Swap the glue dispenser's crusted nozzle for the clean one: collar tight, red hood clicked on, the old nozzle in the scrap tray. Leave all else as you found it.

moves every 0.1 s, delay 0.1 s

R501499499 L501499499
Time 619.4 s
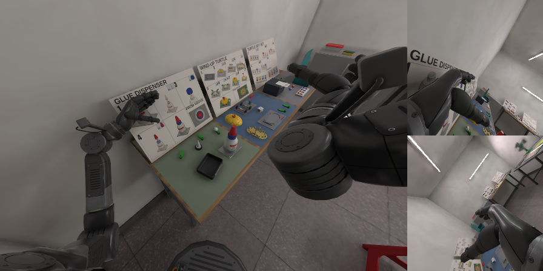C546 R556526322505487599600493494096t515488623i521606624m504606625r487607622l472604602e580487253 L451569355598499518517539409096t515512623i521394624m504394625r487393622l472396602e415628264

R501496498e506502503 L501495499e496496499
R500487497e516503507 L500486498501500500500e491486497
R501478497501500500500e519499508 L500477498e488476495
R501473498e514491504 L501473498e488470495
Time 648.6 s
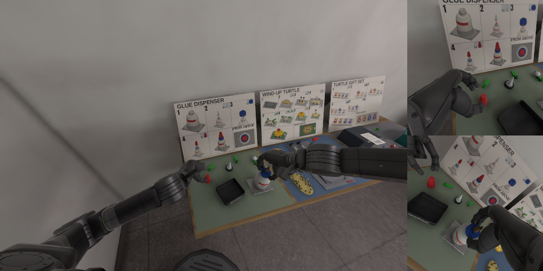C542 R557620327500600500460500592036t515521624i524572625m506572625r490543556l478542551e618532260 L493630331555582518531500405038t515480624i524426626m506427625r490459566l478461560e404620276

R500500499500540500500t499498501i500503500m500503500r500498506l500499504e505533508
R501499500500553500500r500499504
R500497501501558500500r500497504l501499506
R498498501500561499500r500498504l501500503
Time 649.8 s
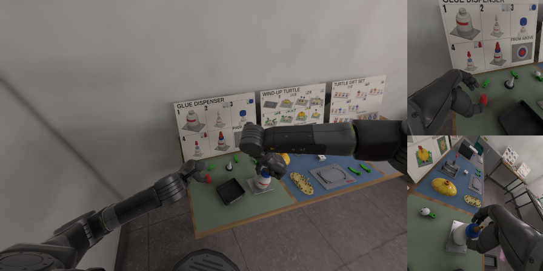C543 R558620326500600500599500487043t515518625i524575625m506576625r491540566l479539559e591542289 L493630331555582518531500405038t515480624i524426626m506427625r490459566l478461560e405620276

R500499499500562500500e487503507
R501498500500562500500
R500499499500561501500
R501499499500561501500
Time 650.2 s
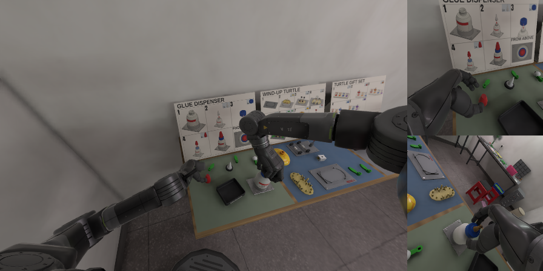C543 R557620326501600500556500417043t515518625i524575625m506576625r491540566l479539559e586544292 L493630331555582518531500405038t515480624i524426626m506427625r490459566l478461560e405620276

R501500499500561500500e521508489
R501499499500561500500
R501499499501561500500t500502500i500499500m500499500
R501499499501561500500t500503499
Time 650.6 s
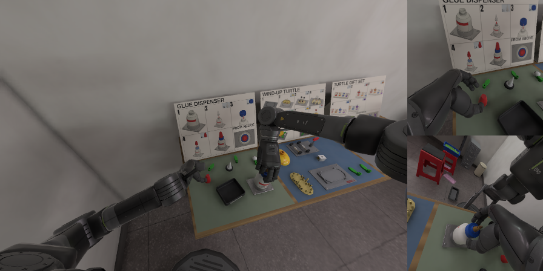C542 R557620326501600500476500403043t515518625i524575625m506576625r491540566l479539559e593548289 L493630331555581518531500405038t515480624i524426626m506427625r490459566l478461560e404620276

R501499499500560501500t501511498i499495499m500495499r500500498l500500499
R500499499500542501500t500501500i500498500m500497500r499500500l500500501
R500499499501520501500t500507499i500497500m500497500r500500499l500500499
Rt502510498i500496499m500497499r500500497l500500497
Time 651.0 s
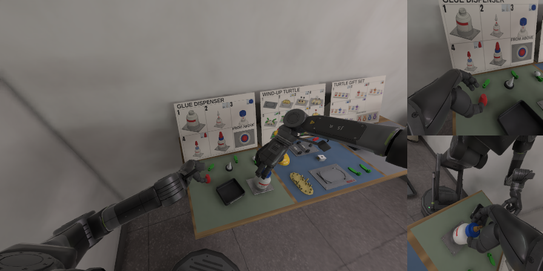C542 R557620327500600499416500445035t514523624i523572625m506572624r490540565l479539559e607548279 L493630331555582518531500405038t515480624i524426626m506427625r490459566l478461560e404620276

Rt502512498m500497499l501500497
Rt503520495i499491499m500493498r500500497l501500497
R499499498500498500500t503528490i498487497m500489496r500500497l501501498
R499499498500481500500l500500498
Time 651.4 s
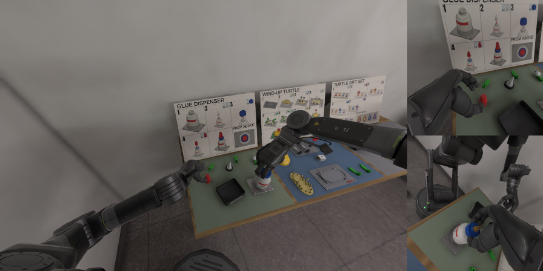C542 R558621327500600500414500449032t514525624i524571625m506571624r490540562l479539556e608548277 L493630331555582518531500405038t515480624i524426626m506427625r490459566l478461560e404620276

R499499498500459500500t504530490i498484496m500487496r500500497l500500498
R498499498500443499500l500500498
R498499498500438499500r500501498l500501498
R499499498500437499500
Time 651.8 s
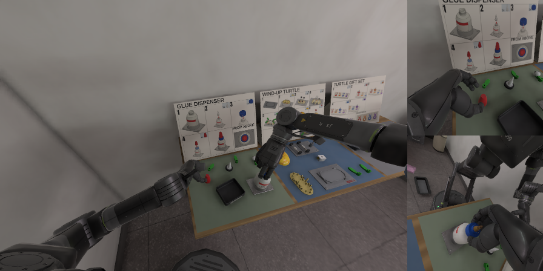C542 R557620327500600500444500417030t515525624i523571625m506570624r491540559l479539553e600549284 L493630331555582518531500405038t515480624i524426626m506427625r490459566l478461560e404620276

R500499498500437500500
R501499498500437499500t502531489r499501499l500501499
R501499498500437499500e482486508
R501499499500437499500
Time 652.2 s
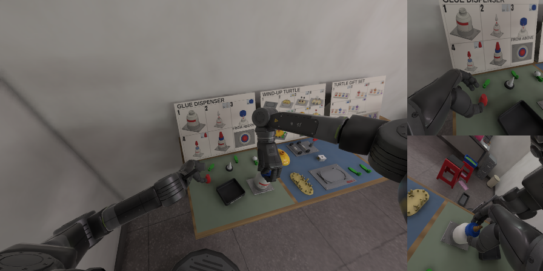C542 R557620326499600501523501403030t516525624i523571625m506569624r490541558l479541552e589548291 L494630331555581518531500405038t515480624i524426626m506427625r490459566l478461560e405620275

R501499499500438499500t501531489r500501499l500501499
R501499499500438499500
R501499499500438500500
R501499500500439500500r500501499e514480488
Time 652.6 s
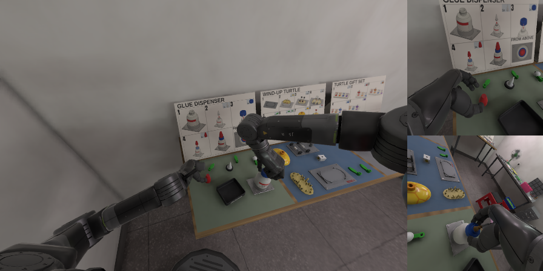C542 R558620326500600500589500454030t514525624i523570625m506570624r490542556l478542551e587541291 L494630331555581518531500405038t515480624i524426626m506427625r490459566l478461560e405620276

R501499500500439500500
R501499500500439500500
R501499500500439500500
R501499500500439500500
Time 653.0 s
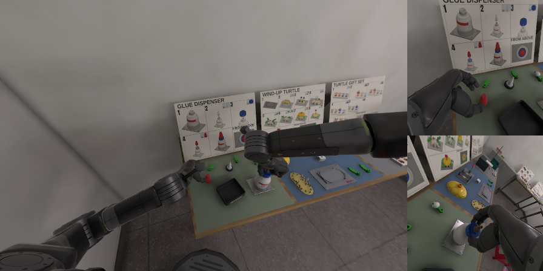C542 R558620327500600500594500534030t513525624i523570625m506570624r490543556l478542551e595534286 L494630331555581518531500405038t515480624i524426626m506427625r490459566l478461560e405620276

R500499500501439500500e546506462
R500499500501439501500e552518454
R500499500501439501500
R500499500501442500500
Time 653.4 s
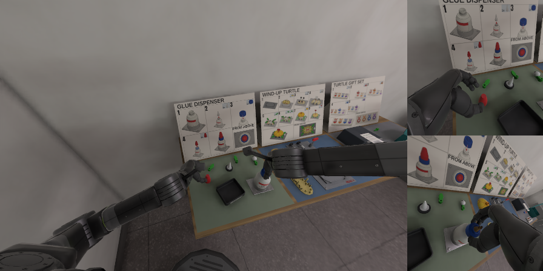C542 R557620327500600499538501592030t513525624i523570625m506570624r490543556l478542551e611536272 L493630331555581518531500405038t515480624i524426626m506427625r490459566l478461560e404620276

R500499500500448500500
R499499501500457500500t503520494i499490497m500491497
R499499501501474501500t501505499i500498499m500498499
Rt500499500i500501500m500501500
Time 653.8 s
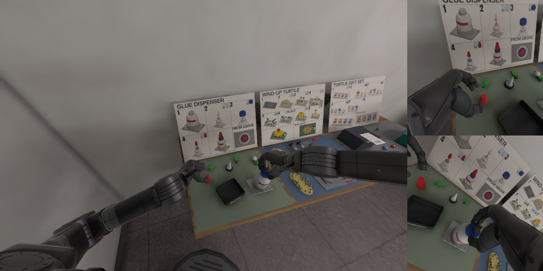C542 R558620327500600499468501595030t513525624i524570625m506570624r490543556l478542551e619534260 L493630331555582518531500405038t515480624i524426626m506427625r490459566l478461560e404620276

R499499500500498500500t499499500i500502500m500502500
Ri500502500m500502500
Rt499500500i500502500m500502500
Ri500501500
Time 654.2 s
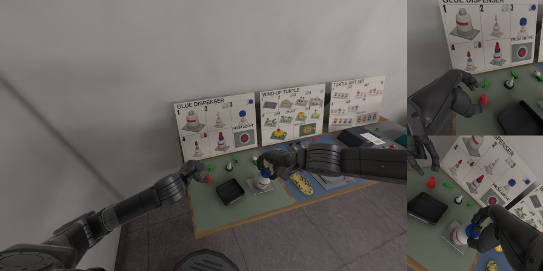C542 R557620327500600500460500591035t513522624i524572625m506572624r490543556l478542551e619533259 L493630331555582518531500405038t515480624i524426626m506427625r490459566l478461560e404620276

Ri500499500m500499500
Rt500500499
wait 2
R499500499500520500500t500499500i500502500m500502500e504522502
R499500499500540500500t501496501i500503501m500503501r500498503l500499501e504534508 Le499499502
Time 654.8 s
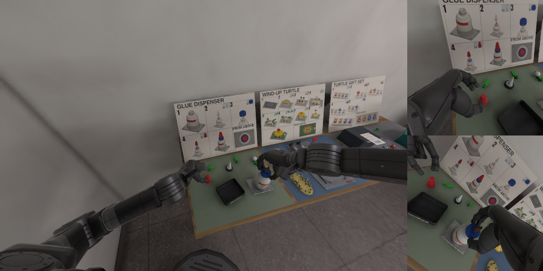C542 R558620327500600500461500592036t513521623i524572625m506572624r490543556l478542551e619533259 L493630331555582518531500405038t515480624i524426626m506427625r490459566l478461560e404620276

R500499500500555500500m500503501r500498506l501498505
R500496501501559500500i500502500m500502500r500499505l500498504
R499499500501561500500t501499500r500500503l501498506
R499499500500562499500t501500500r500500502e461505546
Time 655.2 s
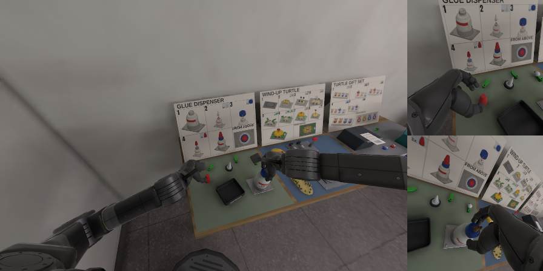C542 R557620327499600499532501595043t514518624i524575625m506575625r490541561l478540555e617543266 L493630331555582518531500405038t515480624i524426626m506427625r490459566l478461560e404620276

R499499500499562499500r500500502l501500504e456500544
R499499500500562499500r500500502l500500502
R499499499500561499500r500500502e459501532
R500500498499562499500r500500502e459491527
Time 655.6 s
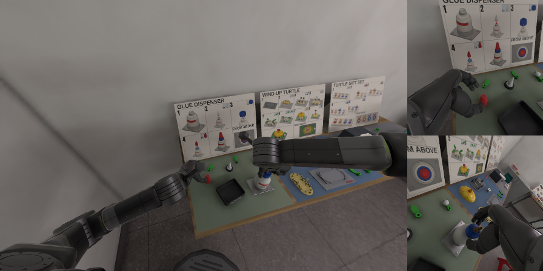C542 R558620327499600501592501540043t515518624i524576625m506575625r490541564l479539559e603545282 L494630331555582518531500405038t515480624i524426626m506427625r490459566l478461560e404620276

R500498499499562499500r500500502e463487521
R500498500499562500500e468489516
R500499500500562500500
R500498500500562500500e489508507
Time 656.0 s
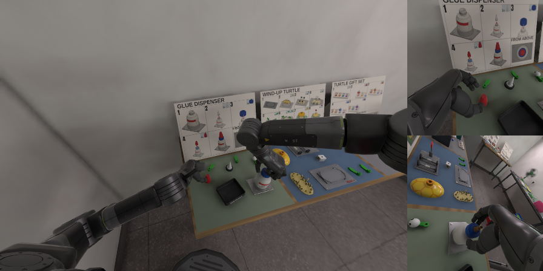C542 R558620326500600500591500458043t515518624i524576625m506575625r490541566l479539559e589542291 L494630331555581518531500405038t515480624i524426626m506427625r490459566l478461560e404620276

R500499499500561500500
R501499499500560500500
R501499499500561500500
R501499499500561501500
